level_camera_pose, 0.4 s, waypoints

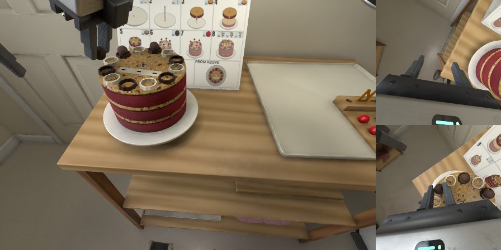R -172 137 319, -43 88 20, 43 0 90, 22. L -380 173 299, -4 97 26, 99 0 15, 68. Base. Camera 356, 0 74 67, 100 0 0
R457534330457588520543500590022 L405543325496597526599500515068 B500500500

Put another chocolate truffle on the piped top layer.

R457539330457588520543500590020
